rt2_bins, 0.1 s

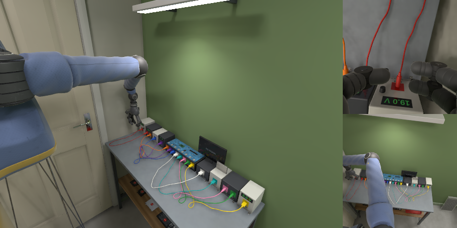R 820 210 113, -1 0 -100, 6 100 0, 28, tips 0 -26 159, 15 25 160, -15 25 160. Base. Camera 36 -882 814, 69 60 -41, 66 -75 1

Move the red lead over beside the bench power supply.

0 131 129 121 128 128 128 208 128 128 128 128 128 128 128 128 128 128 128 128
